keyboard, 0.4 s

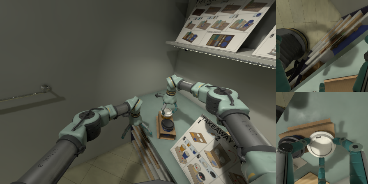R 218 531 565, 0 100 0, 75 0 66, 69, tips 0 -44 146, 37 21 147, -36 20 147. L -16 622 464, 0 100 1, -16 -1 99, 142, tips 0 109 127, 93 -54 131, -95 -55 129. Base. Camera 655, 0 55 84, 100 0 0

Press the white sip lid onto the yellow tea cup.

R> f13 x15
